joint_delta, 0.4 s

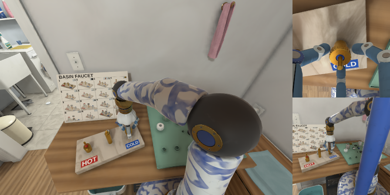R joints 21 6 53 111 -5 66 149, 380 181 77, 0 1 -100, -43 -90 -1, 44, tips 0 -30 147, 26 15 146, -27 15 146. Torso joints 374. Base. Camera 25 139 570, 77 -11 -62, -14 -99 0

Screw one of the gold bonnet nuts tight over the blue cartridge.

R556512567499484502173501i500500500m500500500 B500500500
